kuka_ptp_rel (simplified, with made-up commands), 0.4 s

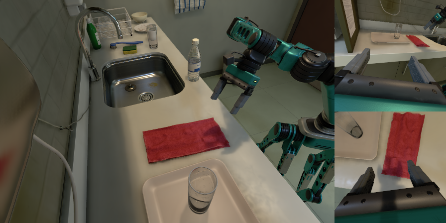R joints 73 126 -50 135 -90 82 54, 262 -495 183, 40 -34 -85, -64 -76 0, 80. L joints 24 46 -11 120 109 -53 138, 431 115 179, 30 -95 -11, -95 -30 -5, 94. Torso joints 226. Camera 748 -523 592, -68 -25 -69, -30 95 -5

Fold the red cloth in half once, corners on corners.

END
